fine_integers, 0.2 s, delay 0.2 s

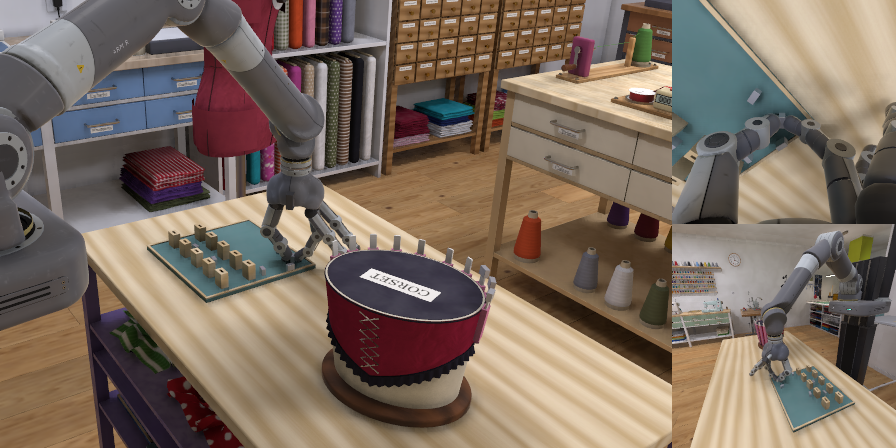R 695 156 811, 0 0 -100, 64 -77 0, 2, tips 0 -17 175, 30 119 162, 0 9 177, -30 116 164. Base. Camera -201 -898 1520, 63 65 -42, 73 -68 4
69471,15593,81118,-29544,-10666,-7,237,0,-1655,17529,3034,11921,16160,0,911,17747,-3034,11617,16431,0,0,0

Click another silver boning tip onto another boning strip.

69559,15249,84528,-29630,-10681,-37,0,0,45,16829,3034,10673,16991,0,-1461,16513,-3034,10715,17035,4,1,-4
